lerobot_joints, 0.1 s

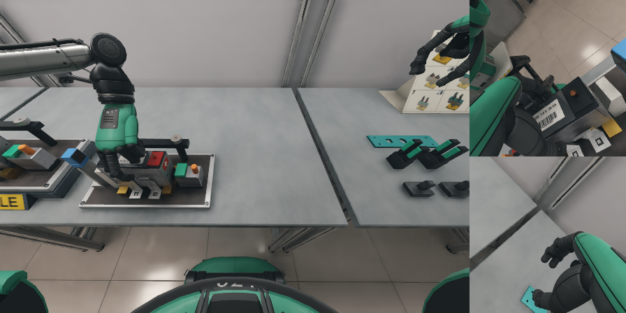R joints 144 84 -114 96 95 -75 2, 496 -439 273, -1 -1 -100, 98 18 -1, 42, tips 15 18 124, 24 76 126, 6 75 125, -10 40 66, -22 39 59. L joints 117 58 -111 107 126 -107 -133, 362 248 126, 1 -4 -100, 100 -3 1, 65, tips 15 -7 124, 24 -87 125, 7 -87 125, -10 -41 61, -22 -40 54. Torso joints 241. Base. Head 0 45. Camera 136 0 436, 61 0 -79, 0 -100 0
{"right_j1.pos": 143.9, "right_j2.pos": 83.8, "right_j3.pos": -113.7, "right_j4.pos": 96.1, "right_j5.pos": 95.5, "right_j6.pos": -75.5, "right_j7.pos": 2.3, "right_grip.pos": 44, "right_thumb_x.pos": 14.9, "right_thumb_y.pos": 18.4, "right_thumb_z.pos": 124.0, "right_index_x.pos": 24.1, "right_index_y.pos": 75.5, "right_index_z.pos": 125.5, "right_middle_x.pos": 6.1, "right_middle_y.pos": 75.3, "right_middle_z.pos": 125.4, "right_ring_x.pos": -10.2, "right_ring_y.pos": 40.1, "right_ring_z.pos": 65.8, "right_little_x.pos": -21.7, "right_little_y.pos": 39.4, "right_little_z.pos": 59.4, "left_j1.pos": 116.9, "left_j2.pos": 57.7, "left_j3.pos": -111.1, "left_j4.pos": 106.8, "left_j5.pos": 126.0, "left_j6.pos": -107.4, "left_j7.pos": -133.4, "left_grip.pos": 68, "left_thumb_x.pos": 15.3, "left_thumb_y.pos": -7.0, "left_thumb_z.pos": 124.4, "left_index_x.pos": 24.0, "left_index_y.pos": -87.4, "left_index_z.pos": 125.4, "left_middle_x.pos": 6.8, "left_middle_y.pos": -87.5, "left_middle_z.pos": 125.3, "left_ring_x.pos": -9.8, "left_ring_y.pos": -41.0, "left_ring_z.pos": 60.6, "left_little_x.pos": -22.0, "left_little_y.pos": -40.4, "left_little_z.pos": 54.1, "t1.pos": 241.1, "forward.pos": 0.0, "left.pos": 0.0, "turn_left.pos": 0.0, "pan.pos": 0.1, "tilt.pos": 44.7}

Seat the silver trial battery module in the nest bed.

{"right_j1.pos": 143.9, "right_j2.pos": 83.8, "right_j3.pos": -113.6, "right_j4.pos": 96.2, "right_j5.pos": 95.5, "right_j6.pos": -75.5, "right_j7.pos": 2.3, "right_grip.pos": 44, "right_thumb_x.pos": 15.1, "right_thumb_y.pos": 18.0, "right_thumb_z.pos": 124.0, "right_index_x.pos": 24.1, "right_index_y.pos": 76.4, "right_index_z.pos": 125.5, "right_middle_x.pos": 6.1, "right_middle_y.pos": 76.0, "right_middle_z.pos": 125.4, "right_ring_x.pos": -10.3, "right_ring_y.pos": 40.1, "right_ring_z.pos": 65.7, "right_little_x.pos": -21.2, "right_little_y.pos": 39.4, "right_little_z.pos": 58.9, "left_j1.pos": 117.5, "left_j2.pos": 57.8, "left_j3.pos": -110.5, "left_j4.pos": 106.4, "left_j5.pos": 126.6, "left_j6.pos": -108.6, "left_j7.pos": -133.3, "left_grip.pos": 66, "left_thumb_x.pos": 15.4, "left_thumb_y.pos": -8.2, "left_thumb_z.pos": 124.4, "left_index_x.pos": 24.0, "left_index_y.pos": -85.9, "left_index_z.pos": 125.4, "left_middle_x.pos": 6.8, "left_middle_y.pos": -85.8, "left_middle_z.pos": 125.3, "left_ring_x.pos": -9.8, "left_ring_y.pos": -39.0, "left_ring_z.pos": 63.6, "left_little_x.pos": -21.0, "left_little_y.pos": -39.6, "left_little_z.pos": 58.3, "t1.pos": 241.1, "forward.pos": 0.0, "left.pos": 0.1, "turn_left.pos": 0.0, "pan.pos": 0.1, "tilt.pos": 44.7}
